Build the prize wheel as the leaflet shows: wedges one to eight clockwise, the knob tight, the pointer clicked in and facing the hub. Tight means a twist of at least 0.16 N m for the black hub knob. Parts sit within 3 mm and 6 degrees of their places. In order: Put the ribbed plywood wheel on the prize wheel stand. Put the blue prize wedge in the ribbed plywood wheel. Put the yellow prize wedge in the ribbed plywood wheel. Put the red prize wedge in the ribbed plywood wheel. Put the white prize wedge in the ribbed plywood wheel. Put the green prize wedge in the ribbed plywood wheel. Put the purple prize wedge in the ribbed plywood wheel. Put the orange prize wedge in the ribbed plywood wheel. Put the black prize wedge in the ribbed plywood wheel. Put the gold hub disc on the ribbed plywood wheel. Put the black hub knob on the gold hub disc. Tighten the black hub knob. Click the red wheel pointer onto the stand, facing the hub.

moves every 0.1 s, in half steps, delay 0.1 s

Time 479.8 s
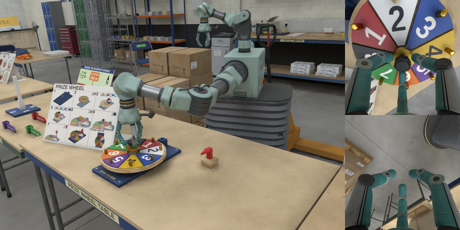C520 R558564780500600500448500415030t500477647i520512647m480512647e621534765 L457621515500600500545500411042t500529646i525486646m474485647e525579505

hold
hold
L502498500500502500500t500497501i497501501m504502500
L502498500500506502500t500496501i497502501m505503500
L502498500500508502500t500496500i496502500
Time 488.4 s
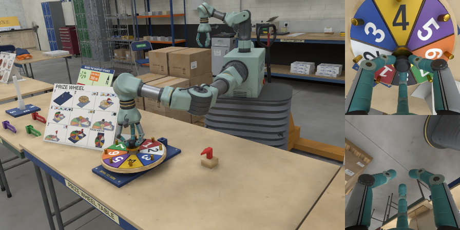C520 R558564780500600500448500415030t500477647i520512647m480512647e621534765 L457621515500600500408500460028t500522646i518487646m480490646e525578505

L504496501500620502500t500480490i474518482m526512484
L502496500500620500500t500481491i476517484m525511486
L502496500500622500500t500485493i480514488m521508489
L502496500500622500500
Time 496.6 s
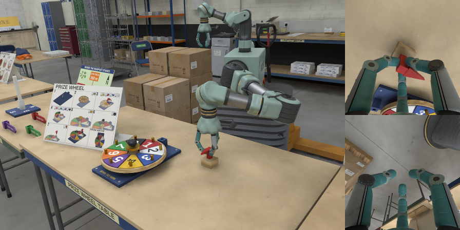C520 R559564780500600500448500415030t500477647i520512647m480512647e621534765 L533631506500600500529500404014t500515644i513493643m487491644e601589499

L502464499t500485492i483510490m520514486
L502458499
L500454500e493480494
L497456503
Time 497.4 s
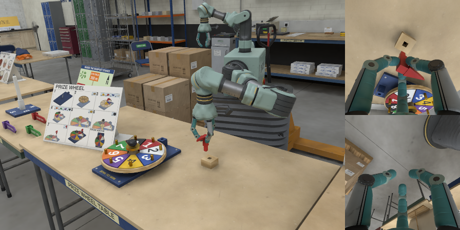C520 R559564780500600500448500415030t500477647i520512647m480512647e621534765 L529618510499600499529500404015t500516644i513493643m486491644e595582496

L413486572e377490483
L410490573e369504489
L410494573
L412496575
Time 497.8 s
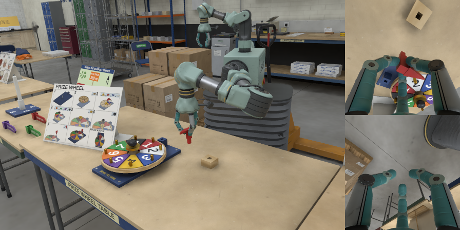C520 R558564780500600500448500415030t500477647i520512647m480512647e621534765 L512616523500600499529499404015t500516645i513493643m486492644e574579493

L414498576
L417500573
L425504564
L434504554
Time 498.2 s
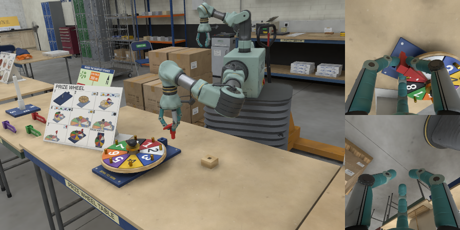C520 R558564780500600500448500415030t500477647i520512647m480512647e621534765 L496616537500600499529499404015t500516645i513493643m486492644e551578495

L448506543
L463508532
L478508522
L487506511
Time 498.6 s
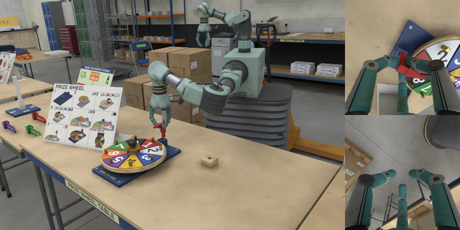C520 R558564780500600500448500415030t500477647i520512647m480512647e621534765 L486618545500600500529500404015t500516645i513493643m486492644e537576499

hold
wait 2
Lt500483490i483509490m519515486
hold
L502498500
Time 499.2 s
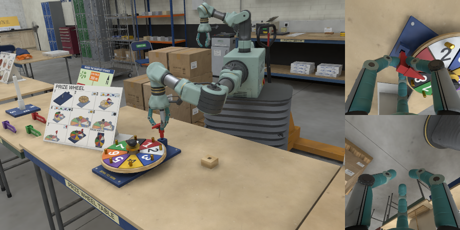C520 R559564780500600500448500415030t500477647i520512647m480512647e621534765 L485618545500600500529500404015t500516645i513493643m486492644e536576499

L502500500
L502504499
L502508499
L504510499
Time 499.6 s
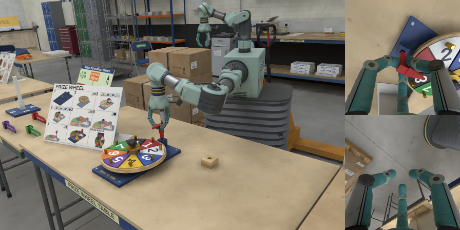C520 R559564780500600500448500415030t500477647i520512647m480512647e621534765 L485619545500600500529500404015t500516644i513493643m486492644e536576499

L502512500
L502512500
L502510500
L502510499
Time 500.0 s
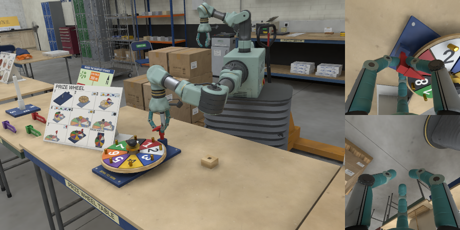C520 R558564780500600500448500415030t500477647i520512647m480512647e621534765 L485622545500600500529500404015t500516644i513493643m486492644e536576499

L502510499
L502512499
L502512500
L502510500t499483490i484509490m519516486
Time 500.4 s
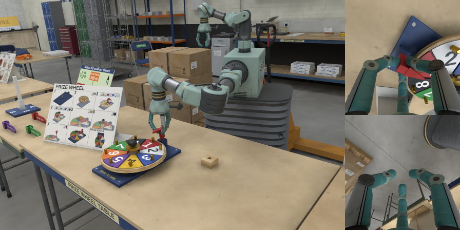C520 R559564780500600500448500415030t500477647i520512647m480512647e621534765 L485624545500600500529500404015t500516644i513493643m486492644e537577499

L502510500
L502510499
L502512499
L502514499t499481490i483510490m521516485
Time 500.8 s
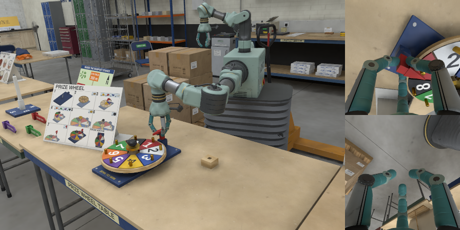C520 R559564780500600500448500415030t500477647i520512647m480512647e621534765 L485626545499600500529500404015t500516644i512493643m486492644e537577499

L502518499t499479487i480512487m524518481
L502522499t499476485i478514484m527519477
L502522499i473515479m530517476
Lt500476486m530516477
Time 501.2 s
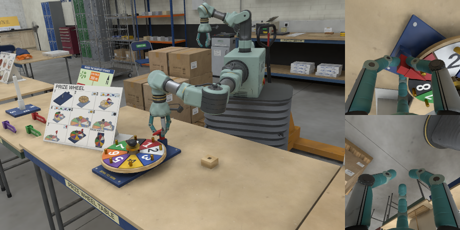C520 R559564780500600500448500415030t500477647i520512647m480512647e621534765 L485627546498600500529500404014t500516644i512494642m486493643e537577499

L499500498500500500500i474515480
L500500498500500498500
hold
hold
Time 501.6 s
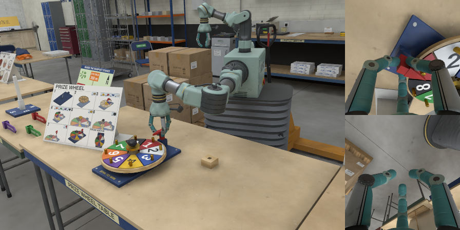C520 R558564780500600500448500415030t500477647i520512647m480512647e621534765 L485627545499600499529500404014t500516644i512493642m486492643e537577499

hold
hold
L502498499
L502492499
L502488499
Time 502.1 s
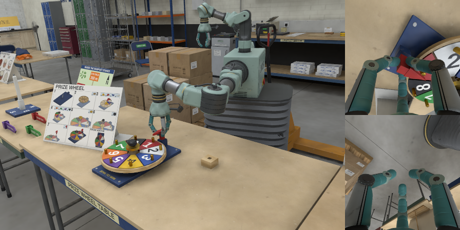C520 R558564780500600500448500415030t500477647i520512647m480512647e621534765 L485627545499600499529500404014t500516644i512493643m486492644e537577499

L502486500
hold
Li473516478m529518476
L502488500
hold
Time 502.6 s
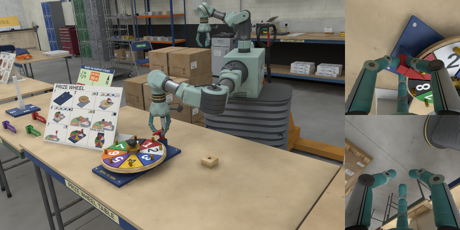C520 R558564779500600500448500415030t500477647i520512647m480512647e621534765 L485626545499600500529500404014t500516644i512493643m486492644e537577499

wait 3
Re496500501 Le496488501
L502488500500500500500
Le498484501
hold
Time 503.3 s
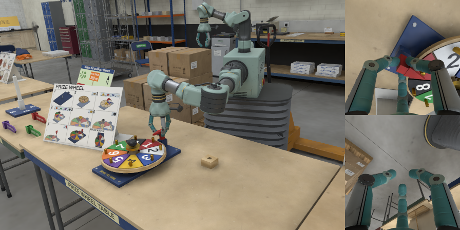C520 R558564779500600500448500415030t500477647i520512647m480512647e621534765 L485626545500600500529500404014t500516644i512493643m486492644e538575499

Re498498501 Le498484501
hold
Re497500497 Le498484501
hold
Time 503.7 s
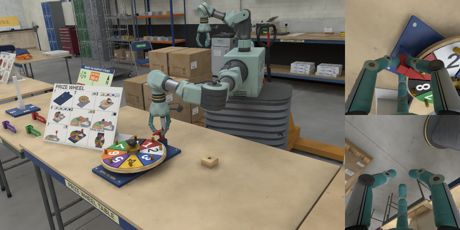C520 R558564779500600500448500415030t500477647i520512647m480512647e621534765 L485626545500600500529500404014t500516644i512493643m486492644e538573499

Le499482504
hold
Le500480502
Le500478502
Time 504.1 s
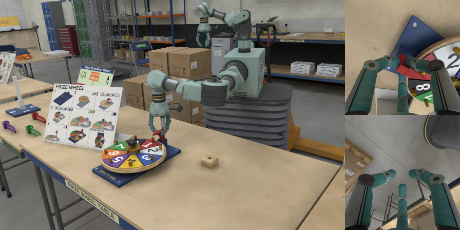C520 R558564779500600500448500415030t500477647i520512647m480512647e621534765 L485626545500600500529500404014t500516644i512493643m486492644e538570499

Le499472504
Le501472502
Lt500478487i474515479m528517478e501474502
Lt500489494i486508491m515509491e499476504
